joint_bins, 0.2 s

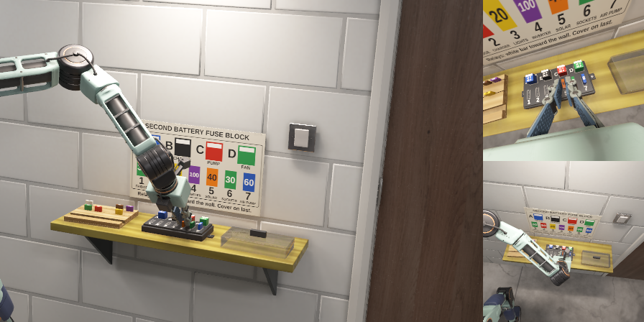R joints 50 77 -53 88 -68 -81 -132, 271 -581 789, 68 -15 -72, -22 -97 0, 11. Torso joints 350. Base. Camera -1355 -839 1355, 97 6 -23, 8 -100 6

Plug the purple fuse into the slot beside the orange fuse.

128 127 128 129 128 128 128 20 128 128 128 128
